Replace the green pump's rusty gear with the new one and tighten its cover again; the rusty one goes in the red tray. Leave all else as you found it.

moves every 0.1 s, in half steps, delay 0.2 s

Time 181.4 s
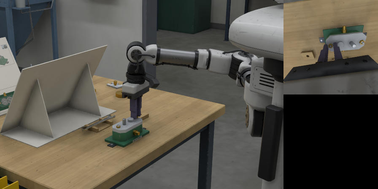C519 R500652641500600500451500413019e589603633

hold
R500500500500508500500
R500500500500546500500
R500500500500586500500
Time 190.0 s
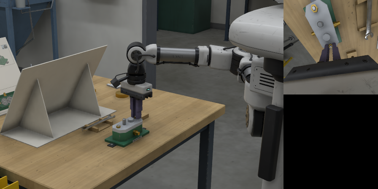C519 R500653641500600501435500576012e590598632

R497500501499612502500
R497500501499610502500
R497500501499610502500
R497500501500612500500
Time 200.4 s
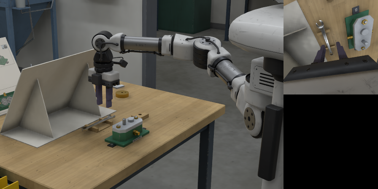C519 R470647653501600499577499436036e557589625

R496534502502494501500
R499526502
R499518502
hold
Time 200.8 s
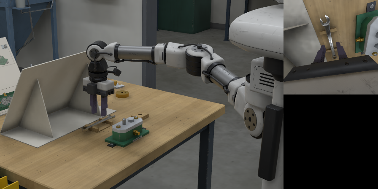C519 R467655654500600500581500441036e551595624

hold
hold
R501514498500502500490
R501528498
R500534500
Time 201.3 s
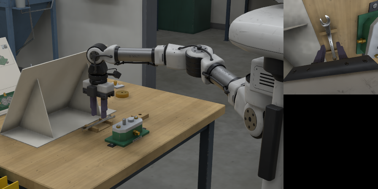C519 R466657654500600500581500441036e552596624

R498528499
R498516499
hold
hold
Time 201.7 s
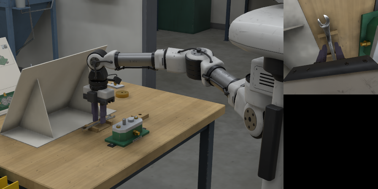C519 R467663654500600500580500440026e552599625

R500500500500500500474
hold
hold
hold
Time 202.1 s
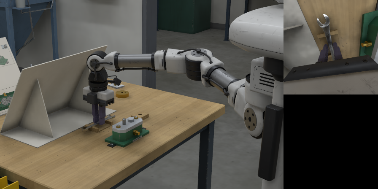C519 R466664654500600500580500440013e552599625

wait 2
R511470493
R524438484
R540414477500492500500
R549418473500478500500
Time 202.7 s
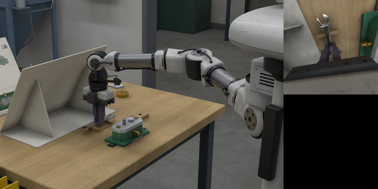C519 R467662653500600500580500440012e553598625

R546446490500444500500
R539476509498412499500
R533496520498394499500
R530500520500392500500
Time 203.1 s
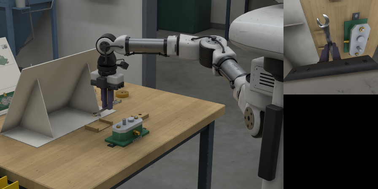C519 R476646649500600501590501456012e563589627

R530500520502392501500
R529500522502392501500
R529500522503392499500
R529500522503392499500
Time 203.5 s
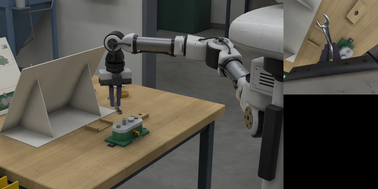C519 R482646653500600500595500532012e569591629

R530498520500392500500
R530500520500392500500
R529500522500392500500
R529500522500392500500
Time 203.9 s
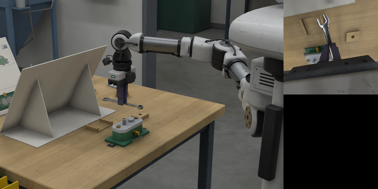C519 R489646658500600500545500589012e574593630

R529500522500392500500
R529500522502392501500
R528498519502392501500
R530500520500392500500
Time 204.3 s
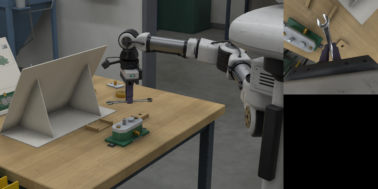C519 R495646662500600500469500595012e579595631

R528504519501392498500
R524508514500398500500
R511520502500430500500
R496534488500464500500
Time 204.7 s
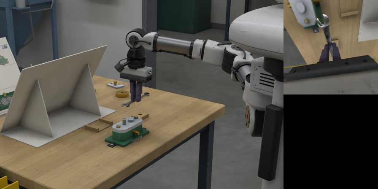C519 R501646666500600500411500545012e584597632

R490534485
R492524490500496500500
R498512496
hold
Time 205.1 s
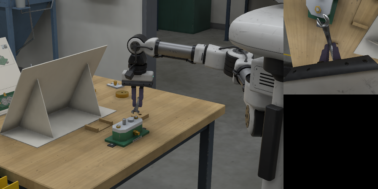C519 R501652665500600500401500513012e585601633

R500500500
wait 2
R505500496
R510500492500502500500
R508500491
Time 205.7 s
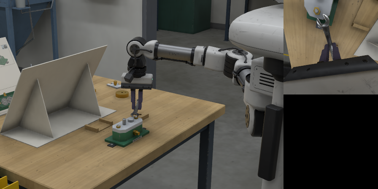C519 R501653665500600500401500512012e585602633

R502498492
R497498493
R496500491500500500500
R498500492
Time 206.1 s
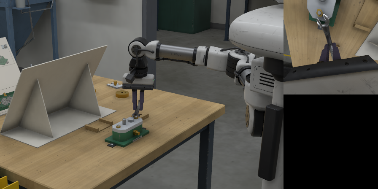C519 R502653663500600500401500513012e587601633

hold
hold
R500500493
R503500488
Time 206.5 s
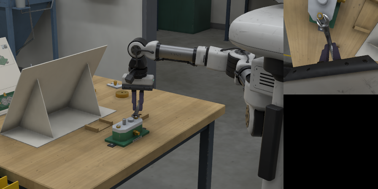C519 R502654662500600500401500513012e587601633

R503500488
R502500489
R504502493500506500500
R507500497500512500500
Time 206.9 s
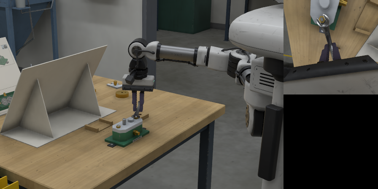C519 R502654660500600500401500513012e588601633

R512500496500520500500
R518500494498528499500
R521502492497536501500
R524502491497538501500
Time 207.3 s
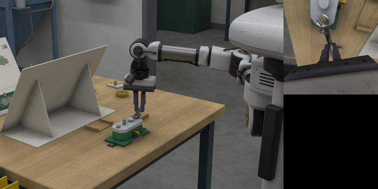C519 R504654659500600501403500523012e590601633

R523502488497540501500e526506499
R524502487498540499500
R523502486498542499500
R522502483498542499500
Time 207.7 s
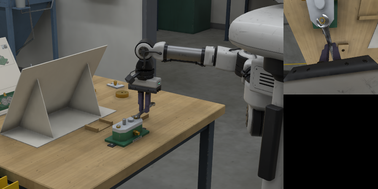C519 R508654658500600501412499547012e594601633

R520502482497542501500
R521502480497542501500
R520502479497542501500
R519502476496544500500
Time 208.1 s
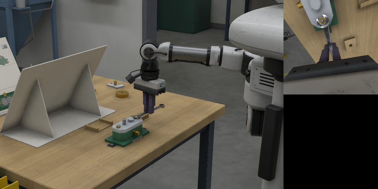C519 R512653655500600501427499569012e599600632

R517502475496544500500
R516502474496544500500
R514502473496544500500
R512502472496544500500
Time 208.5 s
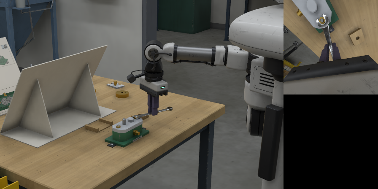C519 R516653651500600502449499586012e603599631

R510504471496544500500
R509504470497544501500
R507504469497544501500
R505504468496546500500
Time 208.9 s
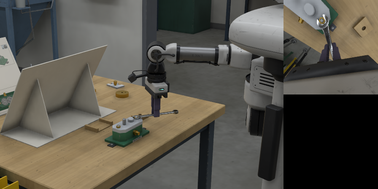C519 R518653647500600502473499596012e606597630

R502504469496546500500
R501504468495546501500e503502499
R498504468495546501500e504506500
R496504467495548501500
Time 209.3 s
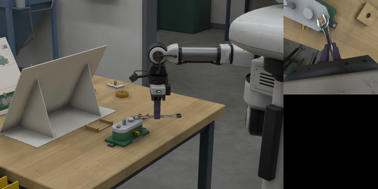C519 R519653642501600502500498600012e608596630

R495504466497548501500
R492504467497548501500
R489504468495548501500
R486504468495548501500
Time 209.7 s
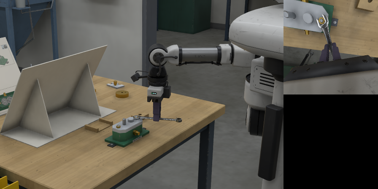C519 R518653637500600502527498596013e608595630

R484504469495548501500
R484504469497548501500
R481504470497550501500
R478504470496550502500
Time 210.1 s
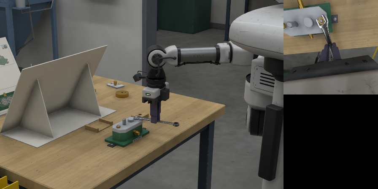C519 R517653633501600501552499586013e606593629

R477504472496550502500
R473504475496550502500
R471504475496550502500
R470504477496550502500
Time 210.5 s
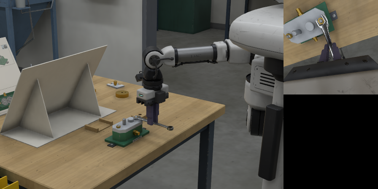C519 R514653629501600502573498568013e604591629

R470504480496546502500
R469504481496542502500
R472504485495536504500
R475504487495530504500
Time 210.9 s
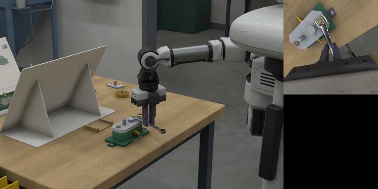C519 R511653626502600502588498548014e600588629

R478504489
R480504490497516505500
hold
hold
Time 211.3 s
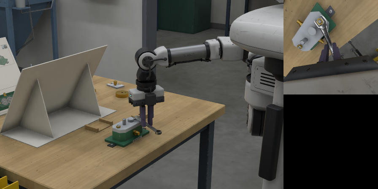C519 R509653625502600501592497538014e597587630

R487504494497504505500
R492504498497494505500
R497504501497488505500
R501504503498488503500
R501502503499492502500
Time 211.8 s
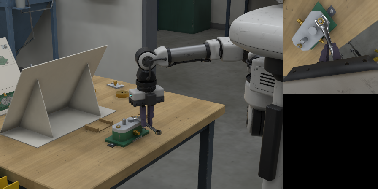C519 R509653625502600501590498543013e598588630

hold
hold
hold
R501500498
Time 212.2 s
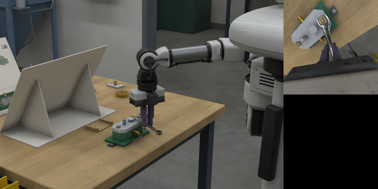C519 R510654625501600500588499548012e599589630

R502500497
R507500492
R511500490
R514500485
R518498483
